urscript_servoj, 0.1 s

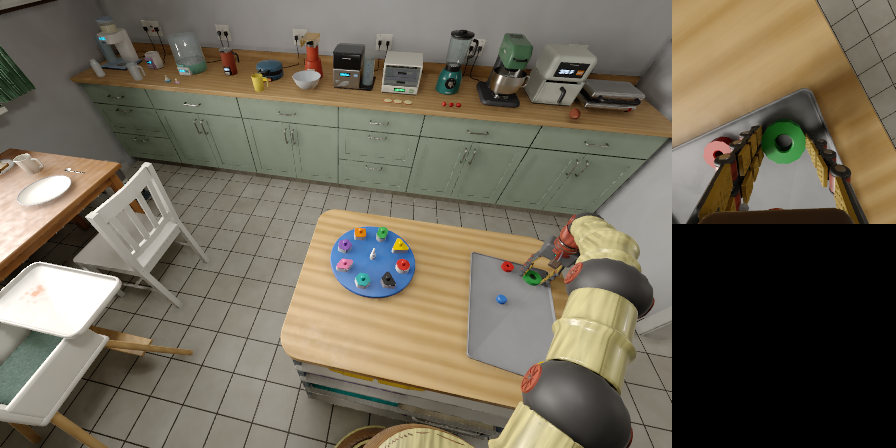R joints 22 63 13 43 0 61 1, 791 -297 31, 1 0 -100, -38 -92 0, 56. Torso joints 307. Base. Camera 56 214 916, 62 22 -75, 33 -94 0
servoj([0.3754, 1.0970, 0.2201, 0.7537, 0.0068, 1.0591, 0.0159])
rq_move(147)
set_torso([0.307])
set_base([0.000, 0.000, 0.0000])

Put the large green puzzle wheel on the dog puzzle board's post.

servoj([0.3744, 1.0926, 0.2190, 0.7555, 0.0053, 1.0640, 0.0172])
rq_move(164)
set_base([0.000, 0.000, 0.0001])
